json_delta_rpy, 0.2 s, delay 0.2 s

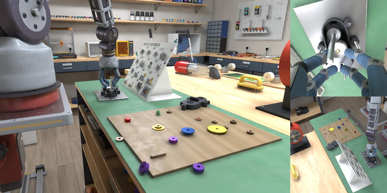R 553 471 65, 7 25 -97, -97 26 0, 22, tips 18 -18 147, 18 19 147, -18 10 144, -18 -10 144. Base. Camera 288 -566 289, 39 88 -27, 91 -41 0

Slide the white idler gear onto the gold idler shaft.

{"arm": {"position": {"x": 0.0, "y": 0.1, "z": -0.3}, "grip": 0.06, "index": {"index_x": 0.0, "index_y": -1.0, "index_z": 0.0}}}
